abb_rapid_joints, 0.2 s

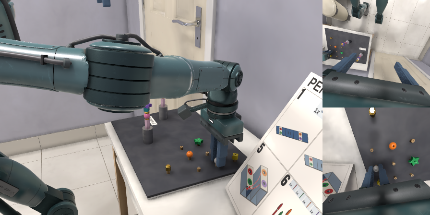R joints 85 32 -103 68 -88 74 -147, 565 -227 794, 0 -1 -100, -5 100 -1, 15. L joints 134 40 -103 104 -54 98 -118, 384 161 1130, 0 0 -100, 0 100 0, 110. Torso joints 339. Base. Camera 261 -740 1210, 28 86 -43, 95 -32 -3
T_ROB_R: MoveAbsJ [84.8,32.3,-102.9,68.0,-88.4,74.3,-146.6], vmax, fine, tool0;
T_ROB_R: g_MoveTo 14.9;
T_ROB_L: MoveAbsJ [134.2,40.3,-103.1,103.7,-54.0,98.2,-117.8], vmax, fine, tool0;
T_ROB_L: g_MoveTo 110.0;
Set_torso [338.5];
Set_base [0.0,0.0,0.0];

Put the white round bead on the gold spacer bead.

T_ROB_R: MoveAbsJ [85.0,32.4,-102.9,68.1,-88.4,74.5,-146.6], vmax, fine, tool0;
T_ROB_R: g_MoveTo 10.5;
Set_base [-0.1,0.0,0.0];
